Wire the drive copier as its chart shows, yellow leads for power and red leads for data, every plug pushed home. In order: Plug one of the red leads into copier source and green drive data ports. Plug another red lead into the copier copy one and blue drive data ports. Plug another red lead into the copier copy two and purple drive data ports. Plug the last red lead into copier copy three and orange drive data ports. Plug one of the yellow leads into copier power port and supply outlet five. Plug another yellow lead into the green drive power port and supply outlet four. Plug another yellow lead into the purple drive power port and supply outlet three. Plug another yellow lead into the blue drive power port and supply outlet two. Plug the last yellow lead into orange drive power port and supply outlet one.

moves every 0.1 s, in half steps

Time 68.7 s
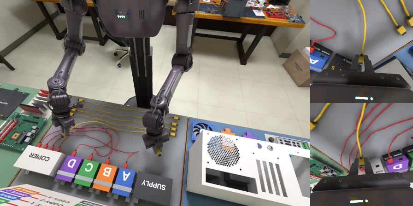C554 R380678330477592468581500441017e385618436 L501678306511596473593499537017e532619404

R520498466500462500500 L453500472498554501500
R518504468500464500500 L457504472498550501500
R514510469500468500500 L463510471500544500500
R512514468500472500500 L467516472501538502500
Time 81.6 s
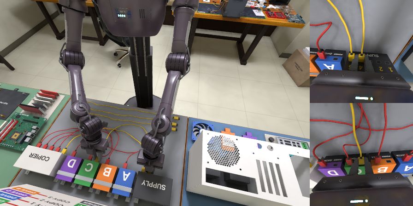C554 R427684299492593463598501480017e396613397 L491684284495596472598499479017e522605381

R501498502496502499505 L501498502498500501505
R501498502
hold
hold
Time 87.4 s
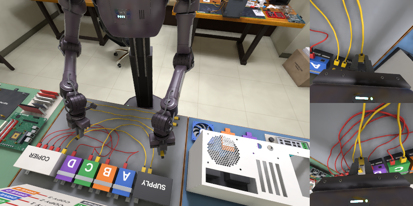C554 R400679325480592466587501451017e383617428 L505679302503596471600500509017e533619404

R537514438499460498500e505494436 L478516450498540501500
R526518445499468498500e504492441 L483518453500532500500
R515516450500476500500 L484518457500524500500
R510512462500484500500 L489512466498516501500
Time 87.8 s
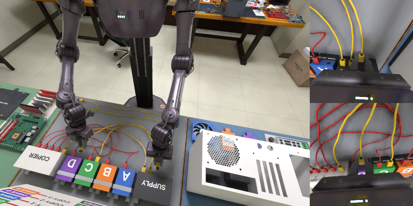C554 R405683313489592463596501473017e384615415 L501683292496596471599499485017e530614392

R506504476498492501500 L494504477498508501500
R503500489498496501500 L497500490500504500500
R501498496 L499496498
R500498500 L502498499
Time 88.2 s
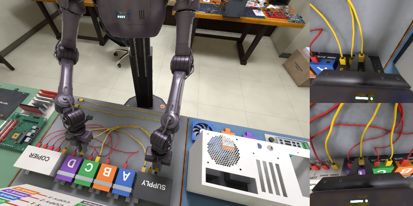C554 R406684308491592462598501479017e385615412 L499684288494596471598499479017e528611388

hold
L502498501
hold
hold
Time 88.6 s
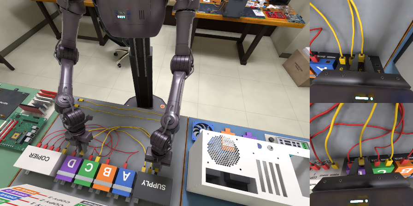C554 R406684308491592462598501479017e385615412 L500684287494596471598499479017e528611387

hold
hold
L504498505
hold
hold
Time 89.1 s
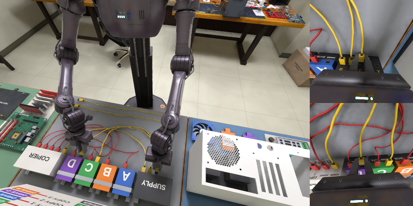C554 R406684308491592462598501479017e385615412 L500684288494596471598499479017e529611388

hold
R499498498 L499496498
R500498494 L498496492
R500498492 L497498490
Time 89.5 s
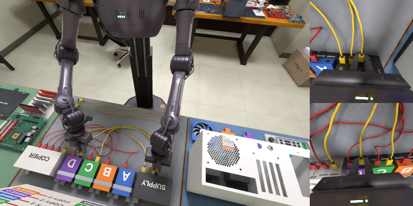C554 R406684306491592462598501479017e385615411 L499684286494596471598499479017e528610386

R499498490 L499498490
R498498486 L498498486
R497498482 L497498482
R496498476 L496498478
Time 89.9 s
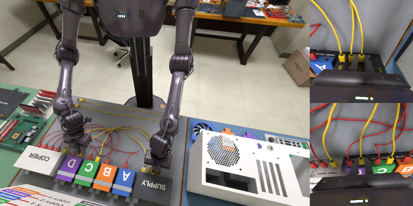C554 R406684305491592463598501480017e386614408 L499684284495596472598499479017e526607383

R495498474 L496498478
L497498480
hold
R498498486
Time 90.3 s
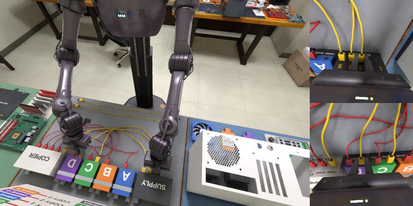C554 R405684303491593463598501480017e387614406 L499684283495596473598500479017e525604380

hold
hold
R500498494 L499498496
R500498500496502499510 L501498502496500501510
R501498502498500499505 L501498504496500501505
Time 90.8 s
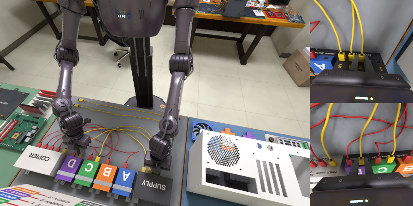C554 R405684303491592463598501479017e387614407 L499684283495596472598499479017e526606381

hold
hold
hold
R501498504
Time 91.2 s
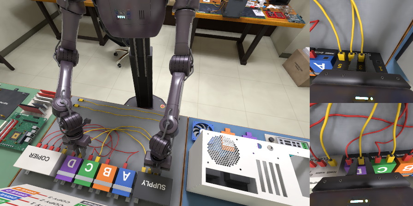C554 R405684303492592462598501480022e386614408 L499684283494596471598499479022e526607382

R501496504 L502496506
R501488504 L502486506
R500476506500502500500 L502474506500498500500
R493462521500512500500 L507462517500490500500
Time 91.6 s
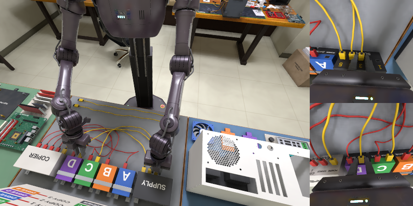C554 R405681304491592462598500479022e386614409 L499682283495596471598499480022e527608384

R484456542500522500504 L514456536501478502504
R472468570500536500500 L527466561500462500500
R461484594500550500500 L534482580500450500500
R456494605500558500500 L536494592500442500500
